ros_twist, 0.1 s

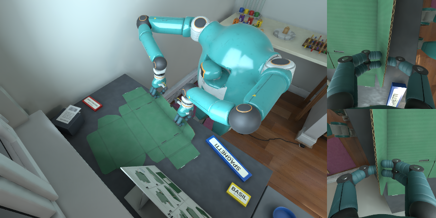R 346 -202 50, 7 0 -100, 100 1 7, 2, tips 0 -13 130, 12 7 131, -12 6 131. L 346 43 48, 7 0 -100, -100 -2 -7, 5, tips 0 14 129, 12 -7 130, -12 -7 130. Base. Camera 752 445 838, -36 -53 -77, -83 56 1

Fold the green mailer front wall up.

right_twist: {linear: {x: 0.000, y: 0.000, z: 0.000}, angular: {x: 0.00, y: 0.00, z: 0.00}}
right_gripper: {position: 0.000}
right_thumb: {thumb_x: 0.000, thumb_y: 0.028, thumb_z: -0.018}
right_index: {index_x: 0.000, index_y: -0.020, index_z: -0.012}
right_middle: {middle_x: 0.000, middle_y: -0.021, middle_z: -0.011}
left_twist: {linear: {x: 0.004, y: -0.002, z: -0.001}, angular: {x: 0.00, y: 0.00, z: 0.00}}
left_gripper: {position: 0.000}
left_thumb: {thumb_x: 0.000, thumb_y: -0.021, thumb_z: -0.011}
left_index: {index_x: 0.000, index_y: 0.012, index_z: -0.009}
left_middle: {middle_x: 0.000, middle_y: 0.012, middle_z: -0.009}
cmd_vel: {linear: {x: 0.000, y: 0.000}, angular: {z: 0.00}}
